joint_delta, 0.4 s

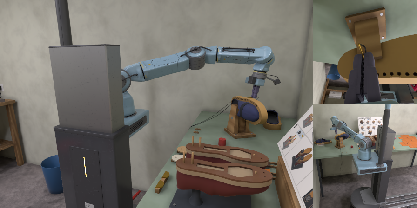R joints 53 74 -60 37 14 116 117, 317 -630 999, -8 14 -99, -86 -50 0, 2. Torso joints 582. Base. Camera -826 -557 1222, 90 36 -24, 37 -93 -2

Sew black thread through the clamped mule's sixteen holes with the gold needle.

R477484498562510467490498 B500500500
